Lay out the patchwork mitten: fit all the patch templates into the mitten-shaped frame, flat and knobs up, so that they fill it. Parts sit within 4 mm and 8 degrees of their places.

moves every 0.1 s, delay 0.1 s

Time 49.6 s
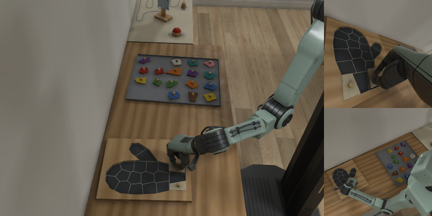C544 R514746434498600502428497569000t519542649i521570650m508553586r487549576e606710467

hold
R500501501500501500500
R500502501500503499500
R500503500
R500504500
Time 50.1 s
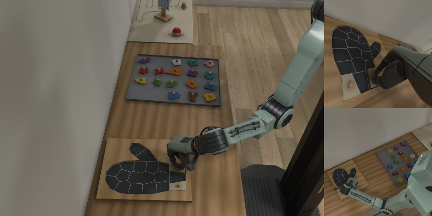C544 R514747434498600502430498571000t519542649i521570650m508553586r487549576e605710466

R501504500
R501503501
R501502501
R501501502i500499500
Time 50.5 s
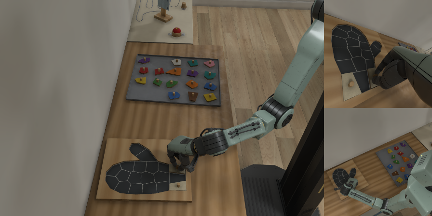C544 R514749435499600502430498571000t519542649i521570650m508553586r487549576e606710466

R501501501t500501500
Rt500499500i500501500
R500501500
Rt500498500i500501500
Rt500498500i500501500
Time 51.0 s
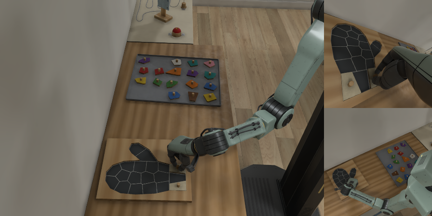C544 R514749435499600502430498571002t519541648i521571650m508553586r487549576e606710467

Rt500496500i499503500
Rt500496500
Rt500496500
R500500500t500496501i500501500
R500496500t500493501i499505500m500500501r500500501
R501492501m500500502r500500502
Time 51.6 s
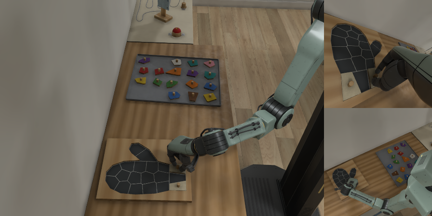C544 R514749435499600502430498571007t519536649i521573650m508553586r487549576e606710467

R501487504500501500500t500498500m500500502r500500503
R501485509500502500500t500501500m500500502
R504486520500504500500t500502500m500500502
R507489533500506500500
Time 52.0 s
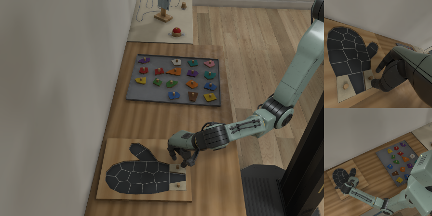C544 R515743438498600502431498573013t519533649i520577650m508553588r487548579e606710467

R508494545500509500500
R510498553500511500500
R511500556501511500500
R511500557501511500500
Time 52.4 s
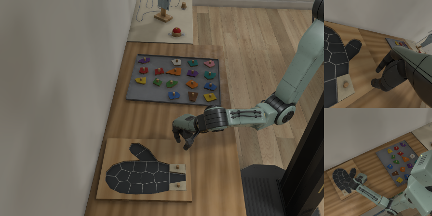C544 R519741458498600501442498582012t519534649i520578650m508553589r487549579e611713475

R511500557501511500500
R511500557501511500500
R511501557501511500500
R511501557501512500500
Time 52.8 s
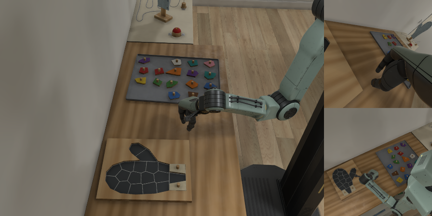C544 R525741484499600501457498590012t519534649i520578650m508553589r487549579e618715483

R511500557501512500500
R511500557501511499500
R510500557501511500500
R511500557502511500500
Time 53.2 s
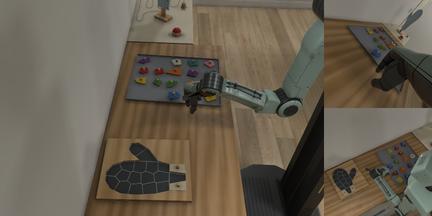C544 R530741509499600501473499596012t519534649i520578650m508553589r487549579e622716488

R510500555502511500500
R509501550502510500500
R507502540501508500500
R506503531501506500500
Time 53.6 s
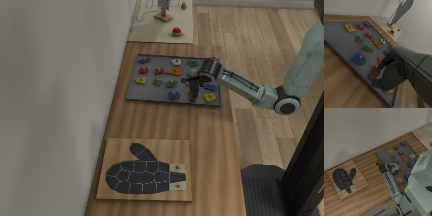C544 R535741532500600501488498599012t519534649i520578650m508553589r487549579e623716491

R504504520502504500500
R501504510
R500503504501501500500
R500502501
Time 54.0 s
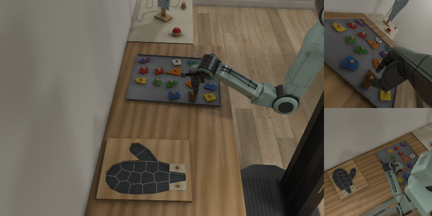C544 R537743539500600502493498600012t519534649i520578650m508553589r487549579e623716492

hold
hold
hold
R499506500t500505500i500495500
R498511499t500507500i501494500
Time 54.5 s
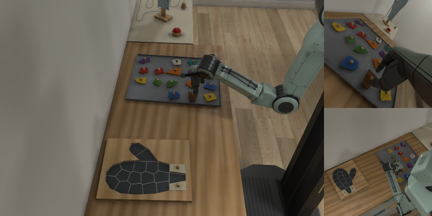C544 R537743540500600503493497600012t519534649i520578650m508553589r487549579e623716492

R499514499i501494500
R499513500t500506500i501494500
R500509500t500503499i500496499m500500499r500500499
R500505500i500498500m500499500r500500501
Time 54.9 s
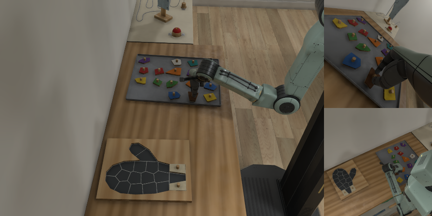C544 R536748539500600503493497600003t519540649i521572651m508553589r487549579e624716492

R500503500t500503499i500497499r500500499
Rm500500498
Rm500500497r500500497
hold
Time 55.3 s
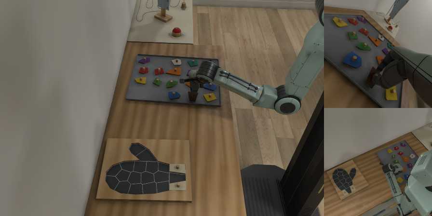C544 R536750539500600503493497600000t519542649i521570650m508552588r487549578e624717492

hold
R500497500
R500492499
R499485497500498500500
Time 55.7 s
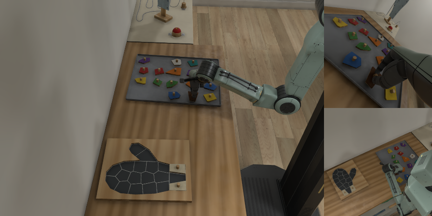C544 R536749539500600503493497600000t519542649i521570650m508552586r487548577e624717492

R498482491500496500500
R496484478500490500500
R493488464500484500500
R491493451500479499500
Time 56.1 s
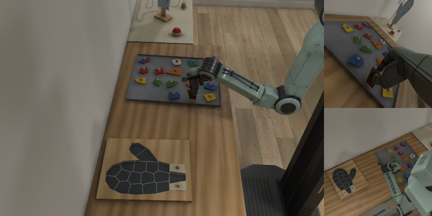C544 R535742532499600503482497598000t519542649i521570650m508552586r487548577e624717491

R489497442500475500500
R488500438499473500500
R488501437499473500500
R488501437499473500500
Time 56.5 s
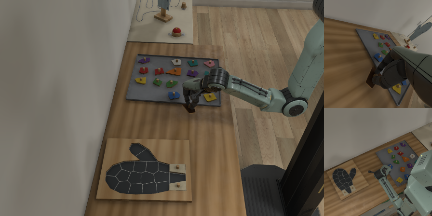C544 R529741507499600503447497585000t519542649i521570650m508552586r487548577e629717489

R488501437498472500500
R488500437498472500500
R488500437498472500500
R488500437498472500500
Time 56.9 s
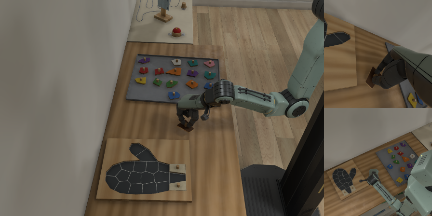C544 R524741483498600503420497560000t519542649i521570650m508552586r487548577e629717488

R488500437499472500500
R487500437499472500500
R487501437498473500500
R489501440498474500500
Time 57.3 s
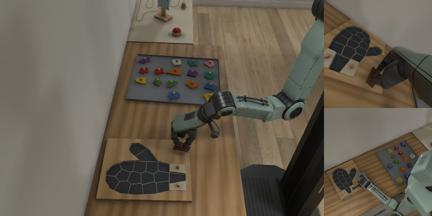C544 R518741455498600502402498522000t519542649i521570650m508552586r487548577e623716484

R490502446498476500500
R491504456498481500500
R493507467498485500500
R495508479499490501500
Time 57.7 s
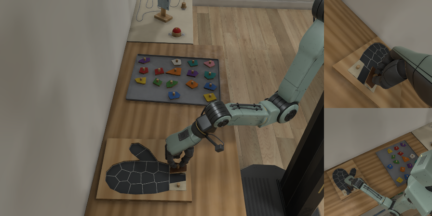C544 R513743429498600501401498484000t519542649i521570650m508552586r487548577e615714478

R497508489499495501500
R499507495
R500504499
R500502500
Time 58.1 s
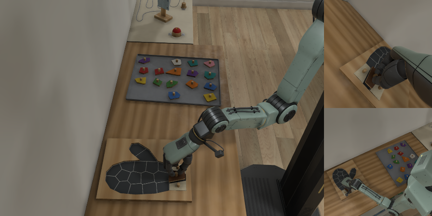C544 R512746425498600500403498477000t519542649i521570650m508552586r487548577e613714477

hold
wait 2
R500501501
R500502501
R500504500
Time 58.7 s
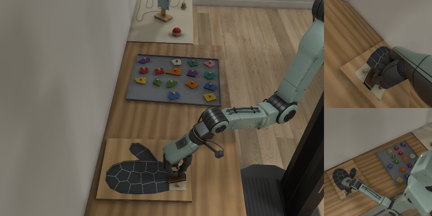C544 R512746425498600499403498477000t519542649i521570650m508552586r487548577e614714477

R500505500
R500504500
R501503500
R502502500
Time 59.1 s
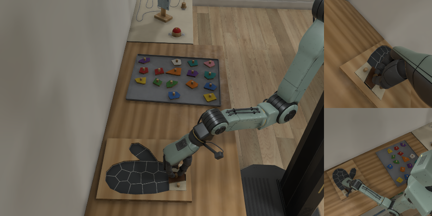C544 R512748425498600499403498477000t519542649i521570650m508552586r487548577e614714477

R502501500t501502499m500500499r500500499
R501501500t500501500i500499500r500500499
R501501500t500499500i500501500m500500501r500500501
Rm500500501r500500501
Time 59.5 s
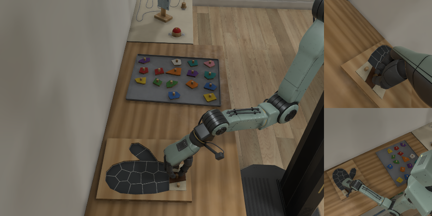C544 R513749425498600499403498477000t519542649i521570650m508552586r487548576e615714478

Rt500499500i500501500
Rt500498500i500501500
Rt500496500i499503500
Rt500495500
hold
Ri500501500
